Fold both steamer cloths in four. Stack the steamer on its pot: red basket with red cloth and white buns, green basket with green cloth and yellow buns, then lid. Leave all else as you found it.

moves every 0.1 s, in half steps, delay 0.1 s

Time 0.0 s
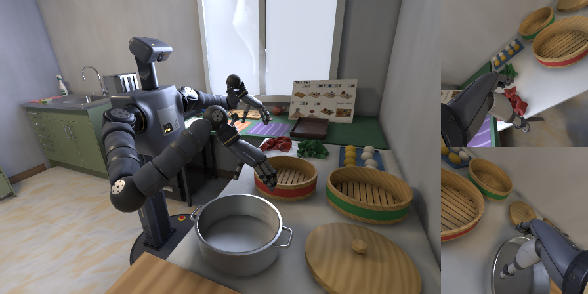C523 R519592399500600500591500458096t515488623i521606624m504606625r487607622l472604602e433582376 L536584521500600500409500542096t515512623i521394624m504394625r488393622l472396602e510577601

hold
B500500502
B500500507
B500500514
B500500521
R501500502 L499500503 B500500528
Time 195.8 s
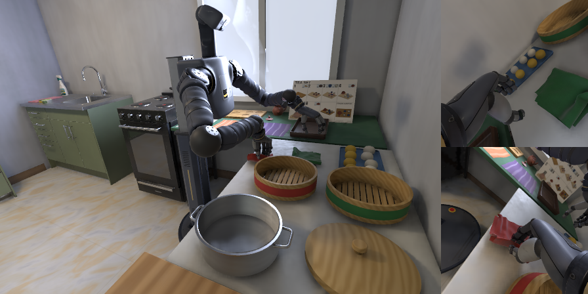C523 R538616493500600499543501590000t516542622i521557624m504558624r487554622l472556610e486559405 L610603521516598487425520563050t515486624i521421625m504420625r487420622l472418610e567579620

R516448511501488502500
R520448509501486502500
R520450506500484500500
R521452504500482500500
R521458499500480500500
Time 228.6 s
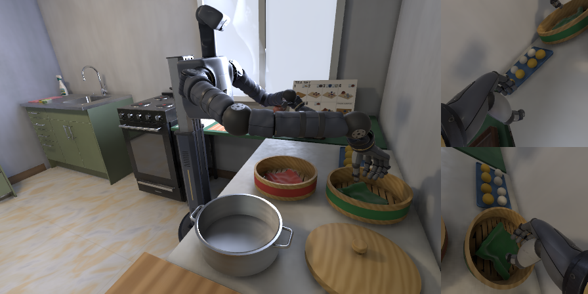C523 R607600408499600500589501545034t515522625i521572625m504571626r488571622l473574609e510547409 L610603521516598487425520563050t515486624i521421625m504420625r487420622l472418610e567579620

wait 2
R500500500
Rt500502500m500499500r500499500l500498500
R499506498501502502500t500501500i500498500
R499514498499504505500t500504500i500496500m500496500r500496500l500496500
R496524498495506508500i500499500m500499500
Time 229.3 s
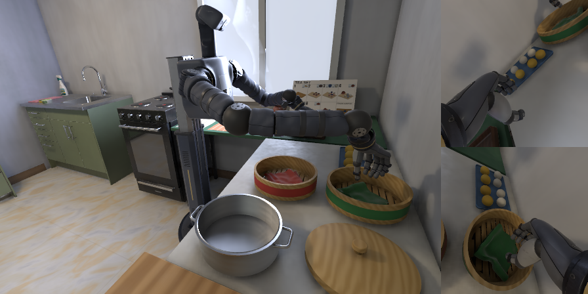C523 R607600408499600500589501545032t515524625i521571625m504571626r488571622l473572609e511547410 L610604521516598487425520563050t515486624i521421625m504420625r487420622l472418610e567579620

R495530496495506510500t501508498i500498499m500498499r500495500l500495500
R492536495495506510500t500505500i500495500m500494500r500495500l500495500
R490540495495506510500t500504500i500491500m500495500r500495500l500495500
R486540492495504510500i500495500m500495500r500495500l500495500e505504504
R483540492496502509500t500503500i500495500m500495500r500495500l500495500e507504503
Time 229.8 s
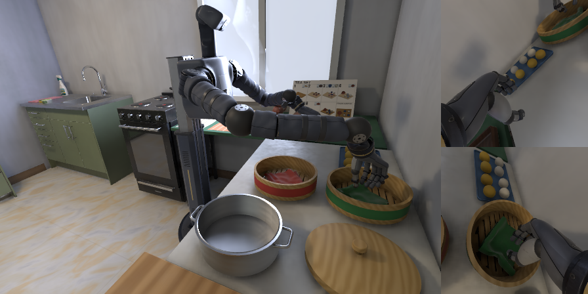C523 R605609407489599496591511540018t515531624i521563625m504564625r488563622l472565609e512549411 L610604521516598487425520563050t515486624i521421625m504420625r487420622l472418610e567579620

R482538490497502507500t500504500i500496500m500495500
R480538491499500505500t500501500i500501500m501500500
R480534491t500506498i500498499m500499499
R484530493498500501500t500502500i500499500m500499500
R488522496t500504499i500497500m500498500r500496500l500496500
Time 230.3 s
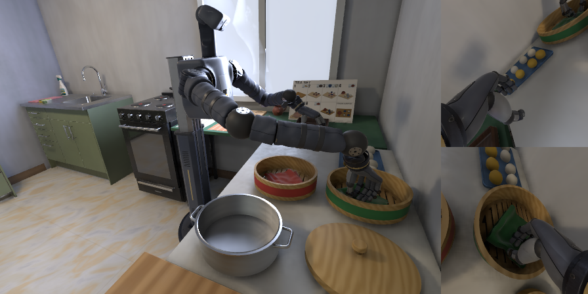C523 R600619404484599494591517539009t515536623i521560625m504560625r488559622l472561609e511552412 L610604521516598487425520563050t515486624i521421625m504420625r487420622l472418610e567579620

R491514496t501508498i500495499m500497499
R493508497t501513496i499493498m500496499r500496500l500496500
Rt501510497i499495498
Rt500505498r500498500l500498500
Rt500503499i500497499
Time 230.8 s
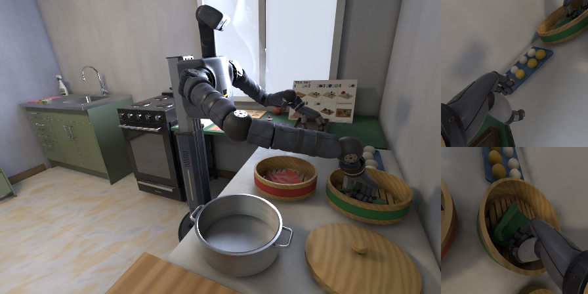C523 R598622404484599494591517539000t516541622i521556625m504556624r488553622l472555609e510553411 L610604521516598487425520563050t515486624i521421625m504420625r487420622l472418610e567579620

Rt500499500i500498500
Rt500497501i500499500m500501500r500499500
R500502500t500497501
R500504500t500497501i500501500l500499500
R500506500m500500501
R500506500t500498501
R501506502
R503508501
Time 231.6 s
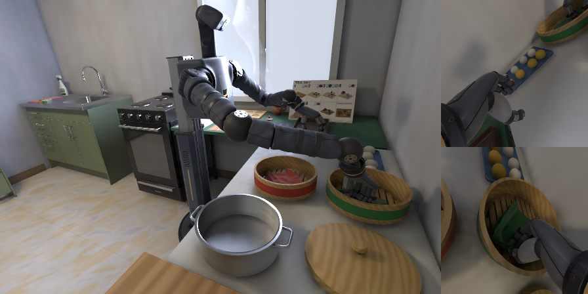C523 R598622404484599494591517539004t515537624i520555624m504556625r488552622l472554609e510553412 L610603521516598487425520563050t515486624i521421625m504420625r487420622l472418610e567579620

R505508501
R507506503
R507506503i501503502r500499500
R507508503
R507508503
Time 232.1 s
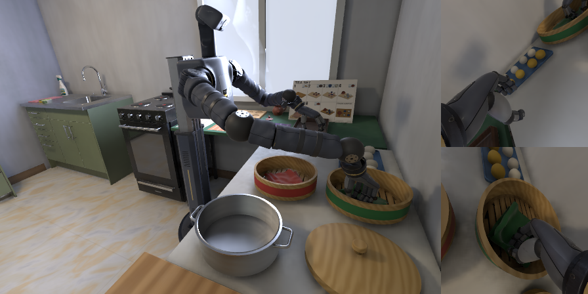C523 R600623404484599494591517539003t515536624i521553624m504554624r488552622l472554609e512553413 L610603521516598487425520563050t515486624i521421625m504420625r487420622l472418610e567579620

R506508506i500504501m500502501l500499500
R505508504
hold
hold
hold
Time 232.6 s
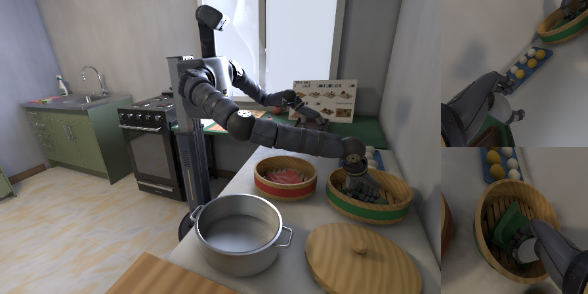C523 R601623405484599494591517539002t515536624i521553623m504554624r488551622l472553609e513553413 L610603521516598487425520563050t515486624i521421625m504420625r487420622l472418610e567579620

hold
R504508502
R507508503
R509508504
R510508505
R510508505
R508508505
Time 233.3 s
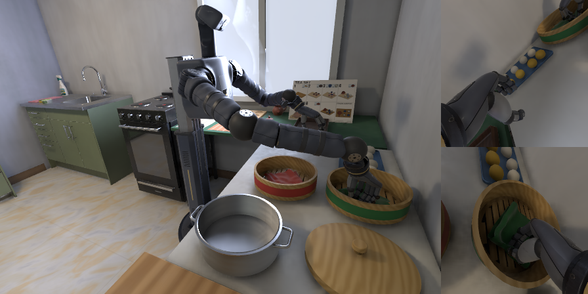C523 R603623406485599494591517539002t515536624i521553623m504554624r488551622l472553609e515553415 L610603521516598487425520563050t515486624i521421625m504420625r487420622l472418610e567579620

R505508504
hold
hold
hold
R502502499
hold
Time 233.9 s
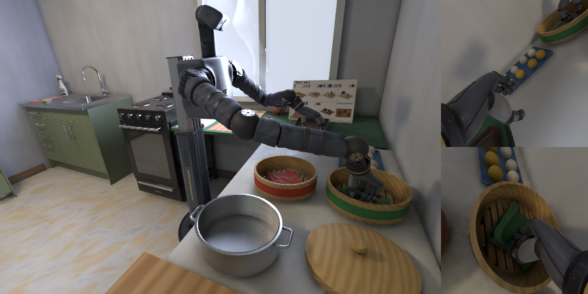C523 R604622406484599493591517539003t515536624i521553624m504554624r488551622l472553609e516553416 L610603521516598487425520563050t515486624i521421625m504420625r487420622l472418610e567579620

hold
hold
hold
R500500500
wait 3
R500502500i500501501
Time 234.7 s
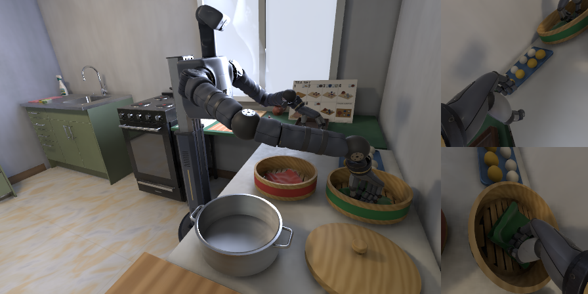C523 R604622406484599493591517539004t515537624i521555624m504556625r488551622l472553609e516553416 L610603521516598487425520563050t515486624i521421625m504420625r487420622l472418610e567579620

R498506501i500502501m500501500r500502500l500502500
R498510504t500498500i500504501m500503500r500506500l500506500
Rt500497500i500505501m500504501r500508500l500507500
R498510501t500497500i501506501m500505501r500507500l500506500
Ri501507501l500505500
Rt500497500i501510502m500507501r500504500l500505500
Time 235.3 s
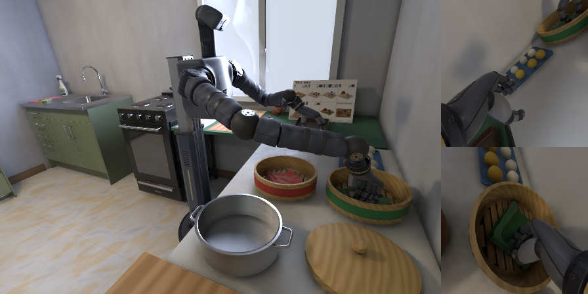C523 R604623406485599493591517539008t515534624i521555624m504557624r488560622l472561609e516553416 L610603521516598487425520563050t515486624i521421625m504420625r487420622l472418610e567579620

R498508501t500496500i501513502m500510502r500505500l500505500
R498502501i501513503m500510502r500503500
R501486502t500493500i500519502m500515502r500506500l500507500
R504466502t500496500i500515502m499511502r500503500l500504500
R505448501502498499500t500495500i500512500m500506500r500506500l500505500
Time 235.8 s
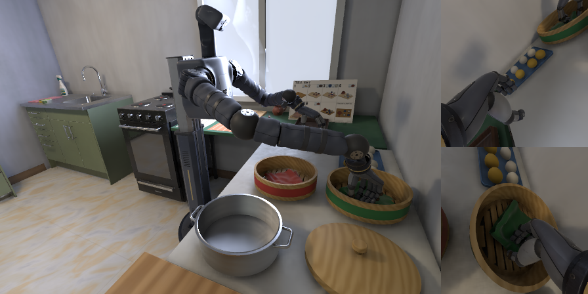C523 R604619406484599493591517539032t515527624i521574626m504573626r488567622l472570609e515552415 L610604521515598487425520563050t515486624i521421625m504420625r487420622l472418610e567579620

R505440501t500496500i500499499m500499499l500504500
R504440502503496493500i500495499
R505444504504494491500t500497500r500502500
R505450501505494490500
R505456501507494489500l500501500
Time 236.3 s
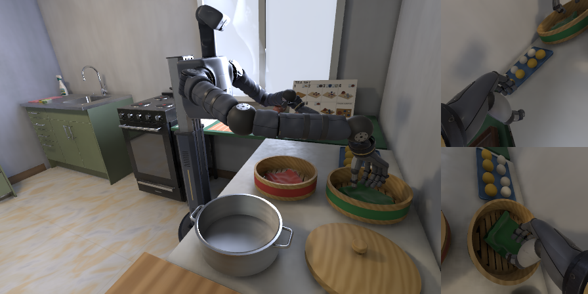C523 R606604407491599496590510543035t515522624i521572625m504572625r488572622l472573609e513547411 L610603521516598487425520563050t515486624i521421625m504420625r487420622l472418610e567579620

R503466501505494490500r500501500
R500476500505496492500
R501488502502498496500
R500496500
hold
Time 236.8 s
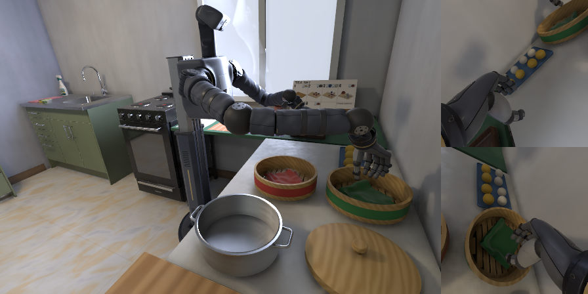C523 R606599407496600499589504546035t515522624i521572625m504572625r488572622l472574609e511547410 L610604521516598487425520563050t515486624i521421625m504420625r487420622l472418610e567579620

hold
R491490505500498500500e490490492 L500490500500496500500
R484476512501494497500e479486485 L500482500500492500500
R475460517501492497500 L501470502501486502500
R466448525502490496500 L502462503501482502500
R456442532502488496500 L505456504501478502500
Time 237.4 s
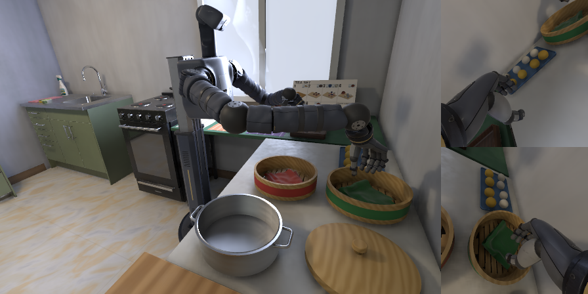C523 R603593410498600499587502550035t515522624i521572625m504572625r488573622l472574609e505543406 L610599521516598488420519557050t515486624i521421625m504420625r487420622l472418610e569579617

R450442537502486499500 L505456504501478502500
R447452540502482499500 L508458505502476503500
R444462543502482499500 L509462506502476503500t500502500i500498500m500498500r500498500l500498500
R442472543502482499500 L509468506501478502500
R438480545501480502500e457490487 L510472508501480502500t500503500i500496500m500497500r500497500l500497500
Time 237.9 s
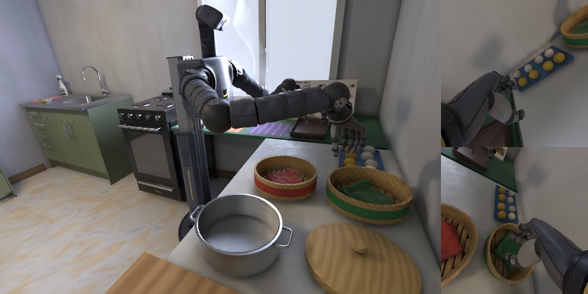C523 R589580421501600499579500562035t515522624i521572625m504572625r488573622l472574609e492540401 L612588523515599492410517539052t515487624i521420625m504419625r487419622l472417610e573579609

R438484548501478502500e458488488 L510472508501480502500t500503500r500497500l500497500
R436484549501478502500e456490489 L512474512501478502500t500504500i500496500m500497500r500496500l500497500
R433488551501478502500e457492491 L513476513501478502500m500497500l501498500
R431488552501476502500 L515478512501480502500t500503500i500497500m500496500r500497500l501497499
R429490553500476500500 L515478512501482502500t501503500i500497500r500497500
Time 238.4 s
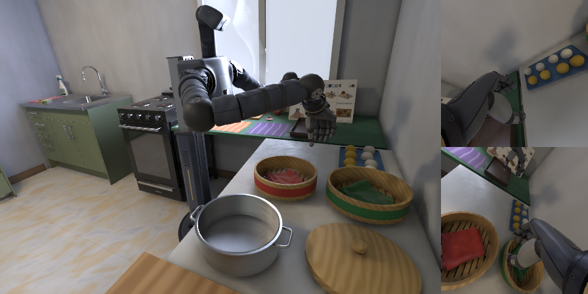C523 R572576433500600499565500576035t515522624i521572625m504572625r488573622l472574609e480538398 L615581526515599496403515521061t514491624i521415625m504415625r487415622l472412610e577577603

R429492553502476499500 L514484515501482502500t501503500i500497500m500497500r500497500l500497499
R431496549503476501500 L514488515501484502500l500500501
R440496544501480502500 L513492513501486502500t500502500i500498500m500498500r500498500l500500501
R454498533501484502500 L511494510500490500500l500499500
R468500524501488502500 L509496506500492500500
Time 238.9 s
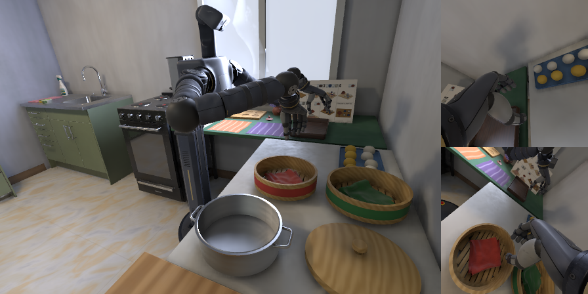C523 R554574446501600500548500587035t515522624i521572625m504572625r488573622l472574609e471537398 L619578529514599498401514507068t515495624i521411625m504412625r487411622l473411609e579575601

R484500512 L505500504
L501500502
R500500500
hold
L500500500
B500500495
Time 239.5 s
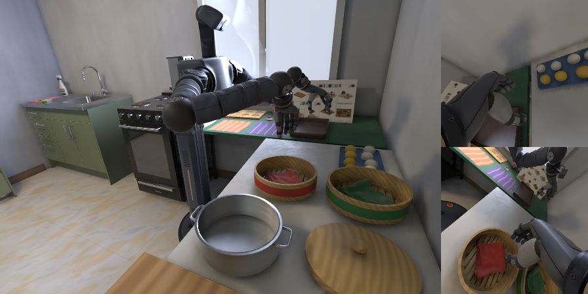C523 R551574448500600500545500589035t515522624i521572625m504572625r488573622l472574609e470537398 L619578530514599499401514504069t515495624i521411625m504411625r487410622l472409608e579575600

B500500486
B500500474
B500500464
R496500498 L498500497 B500500455
B500500446
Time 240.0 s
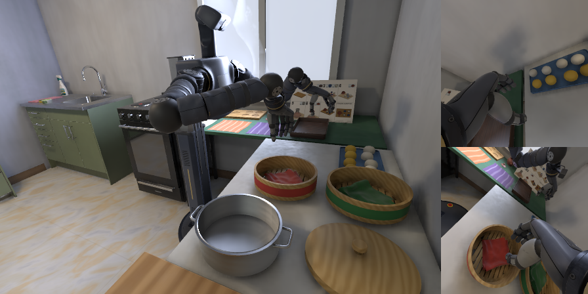C523 R542574441500600500554500584035t515522624i521572625m504572625r488573622l472574609e456537399 L618578516513599497402514514069t515495624i521411625m504411625r487410622l472409608e585575590

L499498498 B500500438
L499498498 B500500432
B500500427
R497500499 L499500498 B500500422
B500500419
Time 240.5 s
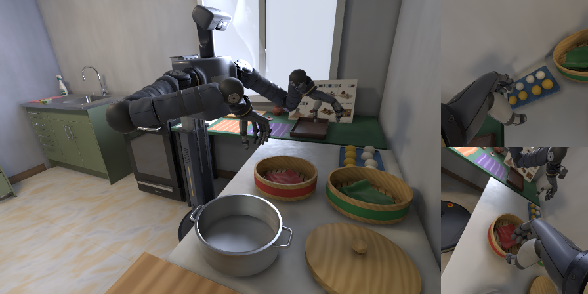C523 R515574428500600500573500568035t515522624i521572625m504572625r488573622l472574609e421537408 L607578480512599494409514539069t515495624i521411625m504411625r487410622l472409608e594575560

B500500418
B500500419
B500500420
B500500422
B500500426
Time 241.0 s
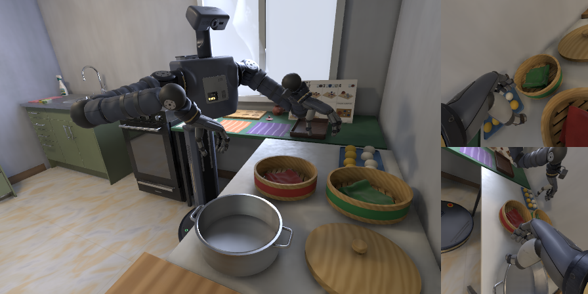C523 R480574421500600500590500543035t515522624i521572625m504572625r488573622l472574609e385536430 L584578444510599491424514564069t515495624i521411625m504411625r487410622l472409608e595575524

B500500431
B500500438
L501500502 B500500446
R503498501 B500500455
B500500464
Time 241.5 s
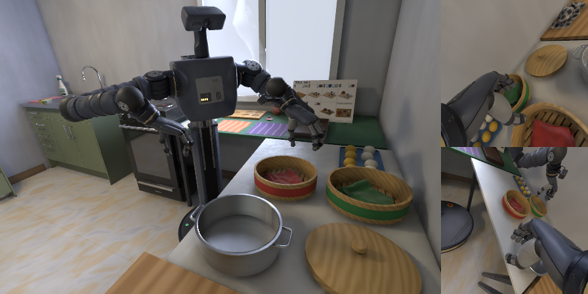C523 R455574423500600500597500523035t515522624i521572625m504572625r488573622l472574609e364536453 L561578422508599489440514579069t515495624i521411625m504411625r487410622l472409608e589575498

L503500501 B500500474
R502500499 L504500502 B500500485
R504500500 B500500493
B502500490
B505500477
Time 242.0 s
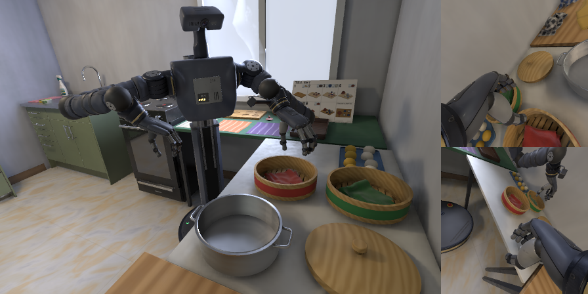C523 R448574424500600500599500517035t515522624i521572625m504572625r488573622l472574609e359537459 L554578418507599488445514582069t515495624i521411625m504411625r487410622l472409608e587575492

R497500499 B508500461
L495500496 B511500448
R495500499 B513499438
B514499430
R498500501 L498500501 B515499427
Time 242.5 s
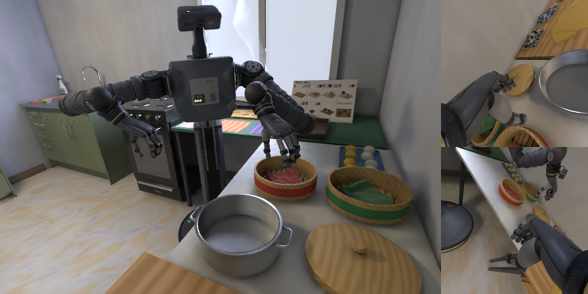C523 R427574426500600500600500497035t515522624i521572625m504572625r488573622l472574609e347537478 L530578398505599487462514592069t515495624i521411625m504411625r487410622l472409608e576575465

B515499427
B515499429
B513499435
B512499444
B509499456
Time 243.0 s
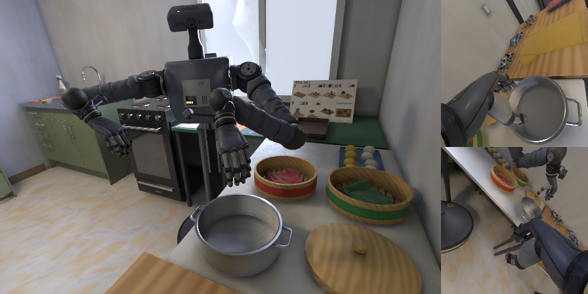C523 R401574434500600500596500473035t515522624i521572625m504572625r488573622l472574609e337537504 L494578382502599486486514598069t515495624i521411625m504411625r487410622l472409608e556575435

L503498501 B506500470
R504500500 L504500500 B503500486
L505500501 B507500496
L505500501 B519500501
B534500501
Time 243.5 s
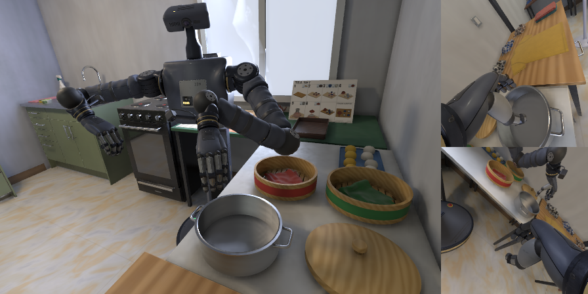C523 R396574435500600499594500467035t515522624i521572625m504572625r488573622l472574609e334537507 L486577378500599486491514599069t515495624i521411625m504411625r487410622l472409608e550575426

B547500501
R495504489 B553500501
B553500501
B546500500
B534500500
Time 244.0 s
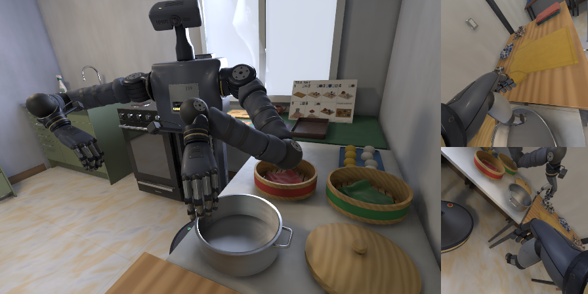C523 R389574408500600500594500467035t515522624i521572625m504572625r488573622l472574609e328537482 L479578351501599487491513599069t515495624i521411625m504411625r487410622l472409608e543575401

B518500500
B506500505
B503500516
B505500532
R504502495 L504502495 B509500546
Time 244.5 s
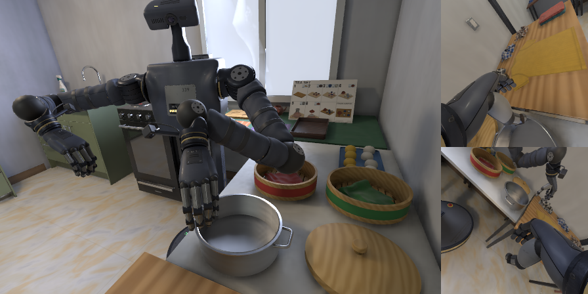C523 R392574400500600499596499471035t515522624i521572625m504572625r488573622l472574609e327537470 L484577348501599486487514598069t515495624i521411625m504411625r487410622l472409608e546575399

B512501558
B514501567
R503498501 L504500502 B514501573
B515501574
B515501573
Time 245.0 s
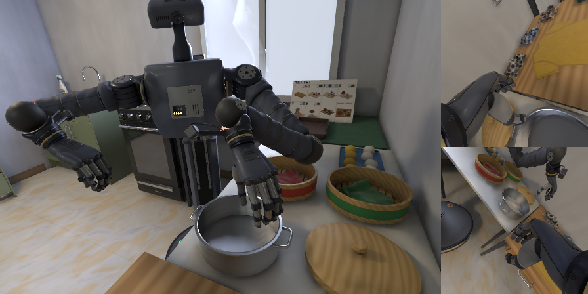C523 R416574377500600500600500496035t515522624i521572625m504572625r488573622l472574609e336537429 L518578349505599487463514592069t515495624i521411625m504411625r487410622l472409608e566575415

B514501569
R499500498500498500500 B512501561
B510501550
B508500537
L497498502 B505500523
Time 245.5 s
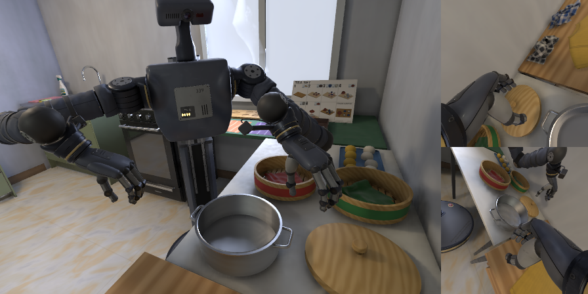C523 R440574362500600500598500517035t515522624i521572625m504572625r488573622l472574609e351537397 L546578356507599488445514582069t515495624i521411625m504411625r487410622l472409608e578575431

R497500502 L495498499 B502500510
R497500502500502500500 B500500508
R497500502 B500500518
L501500502 B500500532
R504500500 B500500544
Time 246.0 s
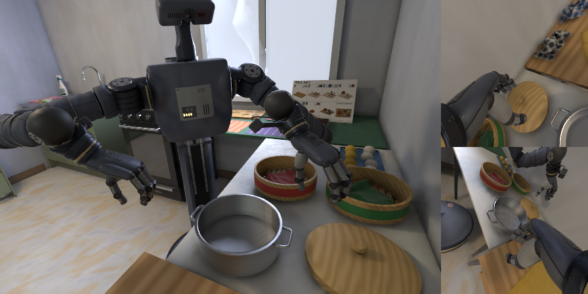C523 R447574360500600500597500523035t515522624i521572625m504572625r488573622l472574609e356537390 L553577361508599489440514579069t515495624i521411625m504411625r487410622l472409608e581575437

L505502501 B500500554
R503500501 B500500563
B500500569
L501500502 B500500574
B500500578
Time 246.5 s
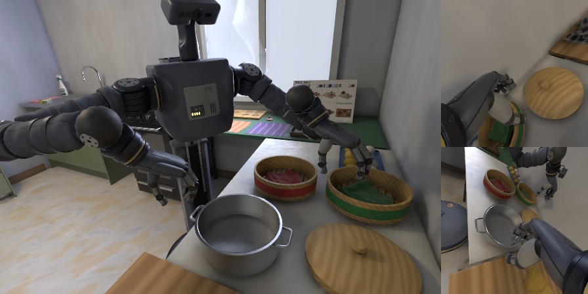C523 R475574359500600500589500545035t515522624i521572625m504572625r488573622l472574609e379537366 L578578384510599491423514562069t515495624i521411625m504411625r487410622l472409608e587575465

R503498501 B500500580
B500500579
B500500575
R498500501 B500500570
B500500564
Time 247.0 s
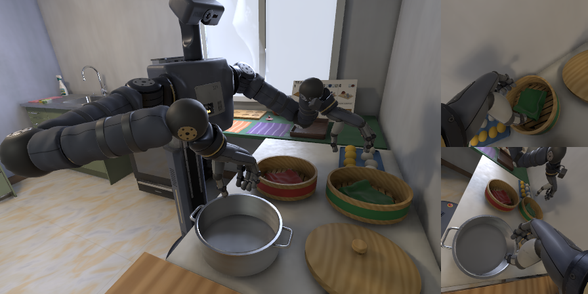C523 R508574366500600500573500568035t515522624i521572625m504572625r488573622l472574609e414537346 L600578419512599494409514539069t515495624i521411625m504411625r487410622l472409608e586575499

B500500555
B500500545
R497500499 L499498498 B500500534
B500500522
L498500497 B500500510
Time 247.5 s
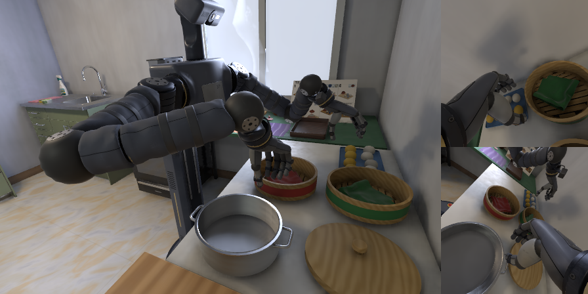C523 R524574373500600500562500579035t515522624i521572625m504572625r488573622l472574609e435537339 L607578440513599496404514524069t515495624i521411625m504411625r487410622l472409608e581575517

R496500498 L498500497
hold
hold
hold
L508502505500504500500
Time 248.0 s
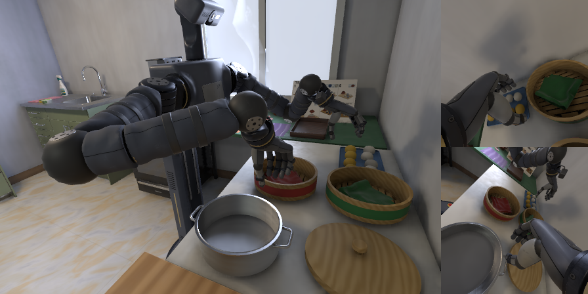C523 R524574373500600500562500579035t515522624i521572625m504572625r488573622l472574609e435537339 L607578440513599496404514524069t515495624i521411625m504411625r487410622l472409608e581575517

L518506510500508500500
L528510518500514500500
L534514521500518500500
L543520525501522502500
L548522525501524502500
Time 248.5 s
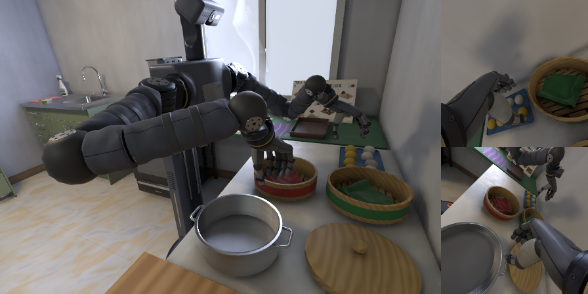C523 R524574373500600500562500579035t515522624i521572625m504572625r488573622l472574609e435537339 L614581444512599495408513537069t515495624i521411625m504411625r487410622l473409608e580574527

L548526525501526502500
L547526523500526500500i500501500r500501500
L544528522500526500500
L541528522500526500500
L539532518501526502500
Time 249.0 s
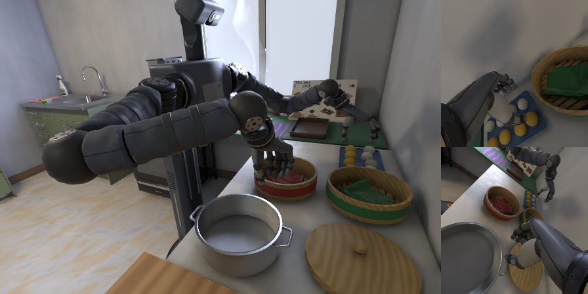C523 R524574373500600500562500579035t515522624i521572625m504572625r488573622l472574609e435537339 L626588450509599494419511558069t515495624i521412625m504411625r487411622l473409608e578572539

L539532514501526502500t500499500l500501500
L537532510500524500500
L534534510500524500500
L531536509501526502500
L530538507501526502500
